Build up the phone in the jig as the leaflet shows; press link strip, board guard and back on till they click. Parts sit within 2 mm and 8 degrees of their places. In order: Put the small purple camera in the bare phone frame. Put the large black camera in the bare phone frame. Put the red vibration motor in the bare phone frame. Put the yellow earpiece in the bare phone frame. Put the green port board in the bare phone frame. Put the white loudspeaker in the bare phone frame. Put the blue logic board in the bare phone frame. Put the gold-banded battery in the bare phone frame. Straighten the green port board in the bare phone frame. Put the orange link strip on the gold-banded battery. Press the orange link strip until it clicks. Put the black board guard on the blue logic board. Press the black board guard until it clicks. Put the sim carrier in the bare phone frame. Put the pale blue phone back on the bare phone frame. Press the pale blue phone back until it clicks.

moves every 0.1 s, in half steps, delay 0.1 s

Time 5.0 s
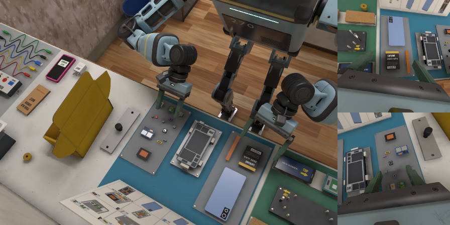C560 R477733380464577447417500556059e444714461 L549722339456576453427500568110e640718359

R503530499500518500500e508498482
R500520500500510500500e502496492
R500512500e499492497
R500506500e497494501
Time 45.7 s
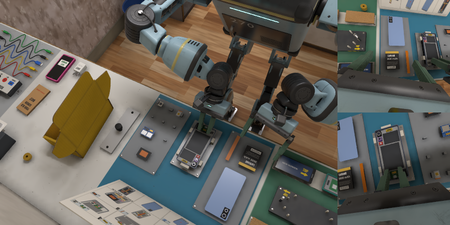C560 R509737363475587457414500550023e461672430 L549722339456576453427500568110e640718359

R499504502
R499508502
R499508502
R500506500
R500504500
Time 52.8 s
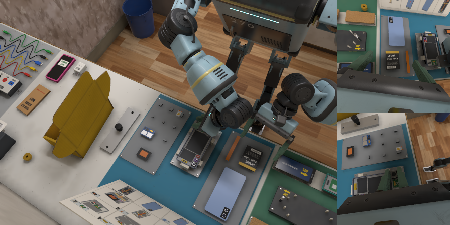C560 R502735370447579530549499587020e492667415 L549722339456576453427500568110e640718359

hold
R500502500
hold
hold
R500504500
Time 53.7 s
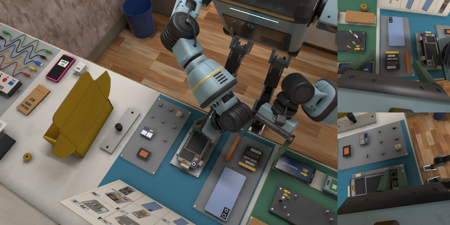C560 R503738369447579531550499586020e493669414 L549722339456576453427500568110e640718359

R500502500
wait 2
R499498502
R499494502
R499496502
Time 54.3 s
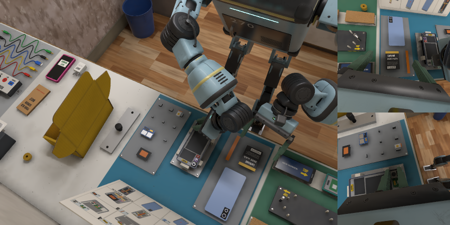C560 R502738370447579531550499586020e493669414 L549722339456576453427500568110e640718359

R500502500
R500506500
hold
hold
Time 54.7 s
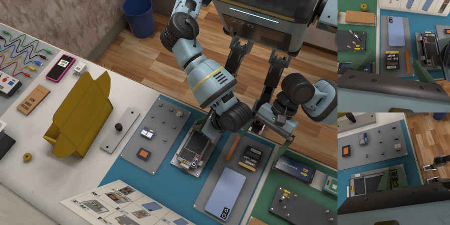C560 R502738370447579531550500586020e493669414 L549722339456576453427500568110e640718359

R500500500500500500504
hold
hold
hold
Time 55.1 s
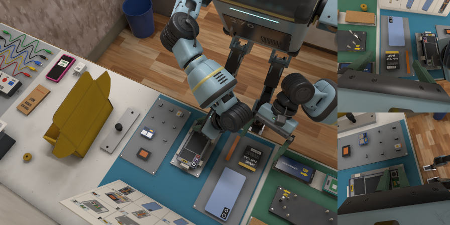C560 R502738370447579531550499586024e493669414 L549722339456576453427500568110e640718359

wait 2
R492486498
R480472500500500500520
R455472502
R433482502502500501500
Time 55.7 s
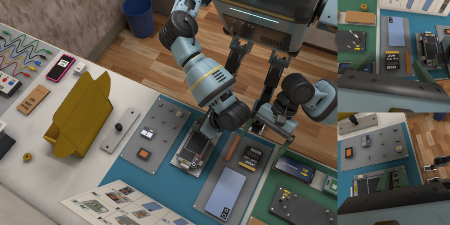C560 R500735369447579531550500586031e491667415 L549722339456576453427500568110e640718359

R414492500503500503500
R407498501
R404500502501500503500
R404500502501500503500
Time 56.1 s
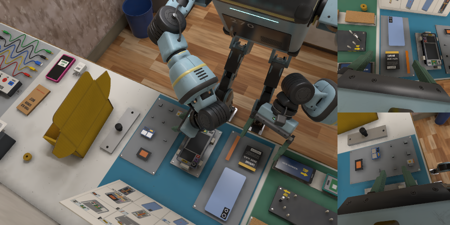C560 R483732370446578532550499586044e482665418 L549722339456576453427500568110e640718359

R404502502
R410504500501500503500
R420512501503500503500
R436522501
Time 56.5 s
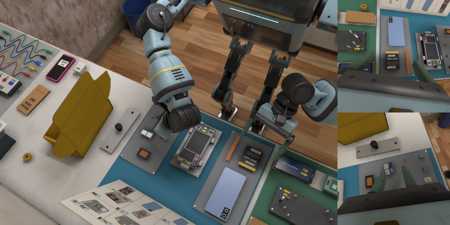C560 R462733370445577533550499586044e473666422 L549722339456576453427500568110e640718359

R460528501
R482530501499500502500
R496522498
R501512498
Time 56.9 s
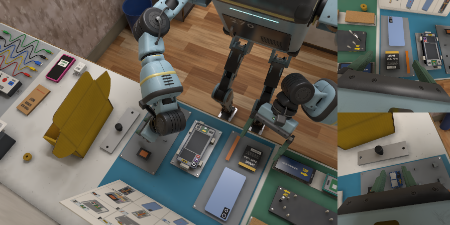C560 R452739370444576534551499586044e471670423 L549722339456576453427500568110e640718359

hold
hold
R500500500
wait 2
R500500504 B501501500
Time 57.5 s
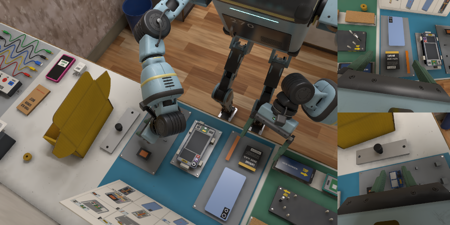C560 R452740370444576533551499586044e471671423 L549722339456576453427500568110e640718359

R498500508 B503503500
R495500511 B504505500
R495502515 B506507500
R494500522 B508508500
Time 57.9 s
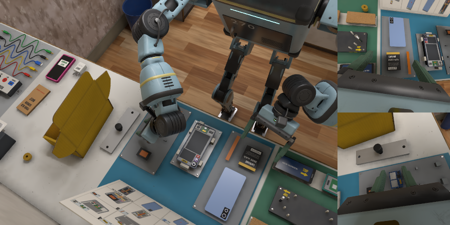C560 R452740370444576533551499586044e470670422 L550722337456576453427500568110e641718358

R492500523 B509509500
R491500524 B509510500
R493500525 B509511500
R493500525 B509511500
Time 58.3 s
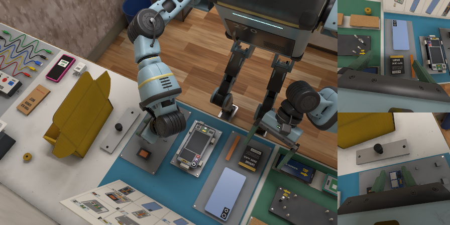C560 R452740370444576533550499586044e467668421 L551722331456576453427500568110e642718352

R491500524 B509511500
R491500524e485484513 B509510500
R492500523 B508508500
R496500518 B507507500
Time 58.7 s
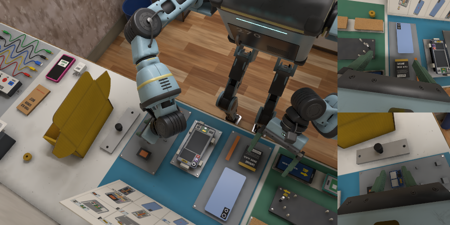C560 R453740370444576533550499586044e465665418 L553722325456576453427500568110e644718346

R495500515 B505506500
R498500510 B503504500
hold
hold
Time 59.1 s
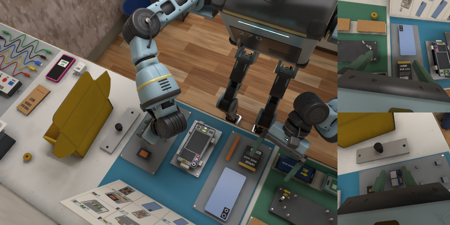C560 R453740370444576533551499586044e464664417 L554722323456576453427500568110e645718343

hold
hold
hold
R500502500
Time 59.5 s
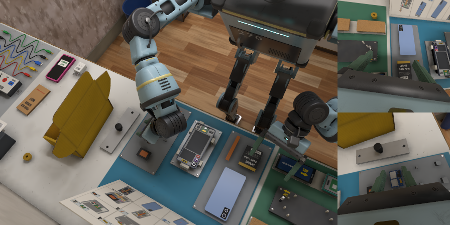C560 R453740370444576533551499586044e464664417 L554722323456576453427500568110e645718343

R498506504499500497500
R497510503497500497500
R497510501
R500510500
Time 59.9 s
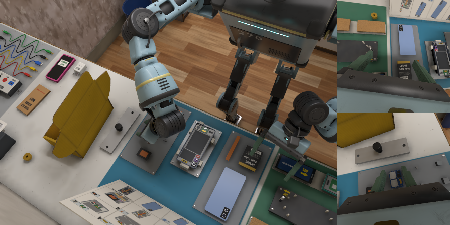C560 R452742370445577533551500586044e463664418 L554722323456576453427500568110e645718343

R500508500
R500506500
hold
hold
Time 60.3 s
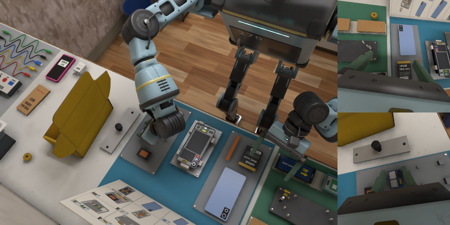C560 R452743370445577533551500586044e463665418 L554722323456576453427500568110e645718343

R500500500
hold
R500500500500500500497
R500500500500500500496
hold
R500500500500500500497
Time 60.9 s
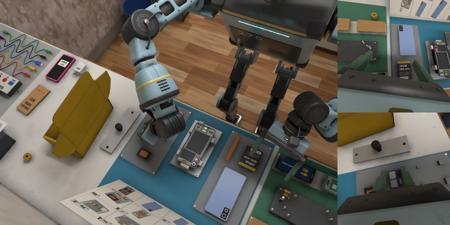C560 R452743370445577532551500586040e463665418 L554722323456576453427500568110e645718343

hold
R500500500500500500497
hold
hold
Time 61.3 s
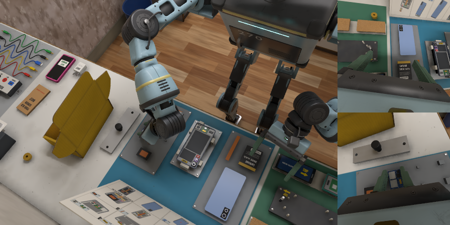C560 R452743370445577532551500586035e463665418 L554722323456576453427500568110e645718343

R500498500
R502484501
R505466498
R518454489
R536452475
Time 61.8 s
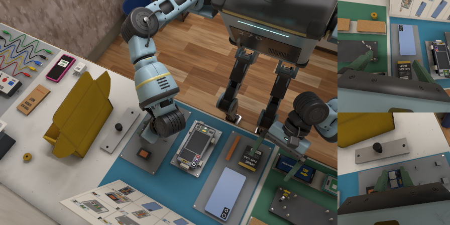C560 R453740370445577532551500586035e463663418 L554722323456576453427500568110e645718343

R553464461
R566486453
R574498448
R574500448
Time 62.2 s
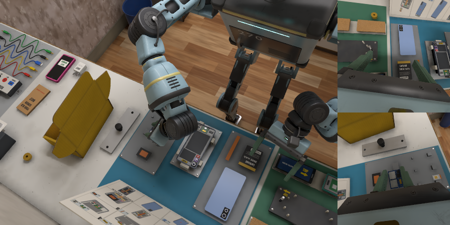C560 R464732362445577532550500586035e471662412 L554722323456576453427500568110e645718343

R574500448
R571502451
R565506455501498498500
R555510461
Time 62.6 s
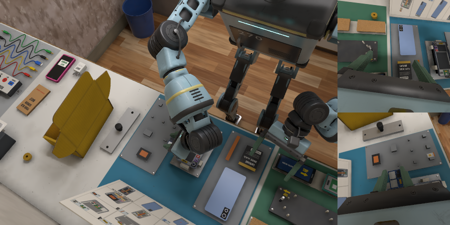C560 R480732351445577533551499586035e486667403 L554722323456576453427500568110e645718343

R536516475
R519520487
R507518494
R501512498
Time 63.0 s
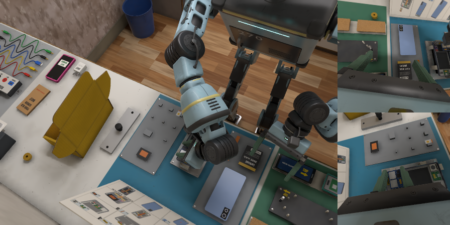C560 R489736345446577533550499587035e496673398 L554722323456576453427500568110e645718343

R500506500
hold
hold
R498504499498502499500
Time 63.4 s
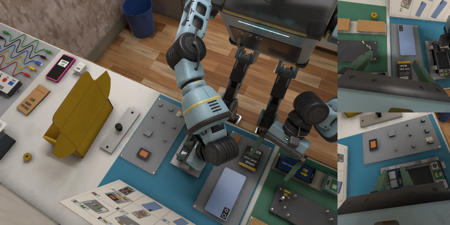C560 R489737345445577532550499587035e497674398 L554722323456576453427500568110e645718343

R498508499
R500508500
R500506500
R500504500
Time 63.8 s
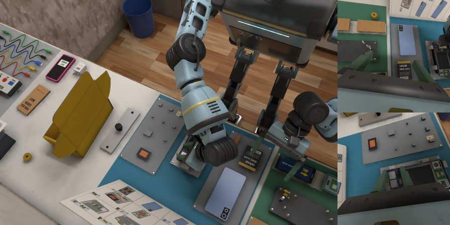C560 R489739345446578532551499586035e497675398 L554722323456576453427500568110e645718343

R500504500
hold
hold
R500502500500500500504
hold
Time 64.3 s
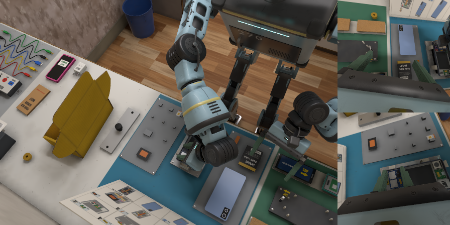C560 R489739345446578532551499586036e497675398 L554722323456576453427500568110e645718343

hold
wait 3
R499488502500494500500 L494506508500506500500
R496474505500484500500 L488512517500516500476
R488466512500468500500 L486512522501530498500
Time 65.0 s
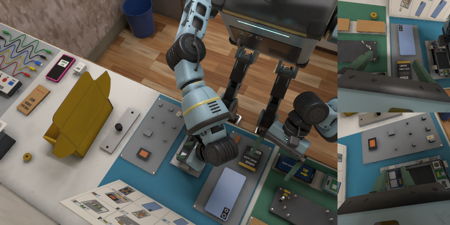C560 R489738345445578531549499587039e496674398 L554723323455576453428500569110e646718343

R482470520500456500511e444432531 L486512522501542498500e509498504
R475474530500448500500 L485514524501550498500e528496506
R473480536500444500500 L486516526501556498500
R470484537500442500500 L484516526500556500500
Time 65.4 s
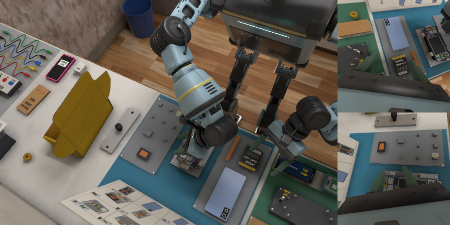C560 R485732349438577513520500598050e484660405 L550726328445577469451501587086e649718344

R468490540502442501500 L485520524502556501500
R470488541502442501500 L487518525501558498500
R473488540500442500500 L487518523501558498500
R470490541500442500500e421486585 L487522523500558500500
